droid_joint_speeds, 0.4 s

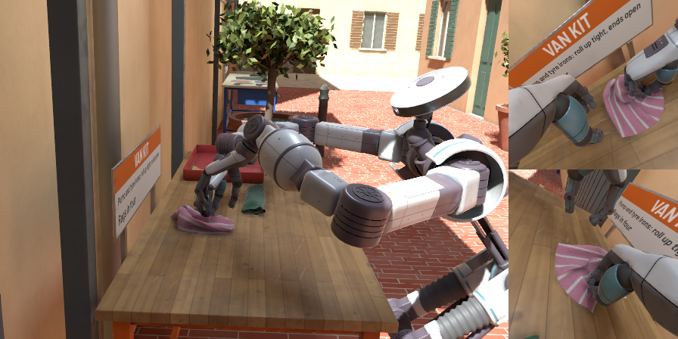R joints 128 38 -91 92 95 -46 -6, 843 -15 869, 6 9 -99, 52 85 11, 0, tips 22 52 150, 30 69 153, 6 70 152. L joints 126 46 -75 109 61 -86 60, 802 146 964, 1 1 -100, -100 0 -1, 51, tips 21 -22 153, 30 -94 155, 6 -94 155. Torso joints 267. Base. Camera 708 1617 1459, 0 -97 -26, -100 -1 4

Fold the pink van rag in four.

[0.03, 0.01, 0.02, 0.01, -0.01, -0.03, 0.04, 1.00, 0.000, 0.000, 0.000, 0.000, 0.000, 0.000, 0.000, 0.000, 0.000, 0.00, 0.00, 0.00, 0.00, 0.00, 0.00, 0.00, 0.57, 0.000, 0.000, 0.000, 0.000, 0.000, 0.000, 0.000, 0.000, 0.000, 0.000, 0.000, 0.000, 0.000]
